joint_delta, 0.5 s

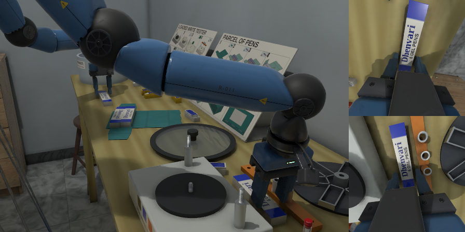R joints 45 33 48 11 -87 -117, 475 -548 39, 6 20 -98, 95 -32 0, 44. L joints 18 21 66 2 -89 -124, 532 357 28, -2 -4 -100, -96 27 0, 44. Torso joints 765. Base. Camera 14 -869 413, 55 76 -36, 81 -59 -1

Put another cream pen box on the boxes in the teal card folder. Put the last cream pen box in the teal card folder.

R491500464502540501500 L503504479500518496500 B500500500
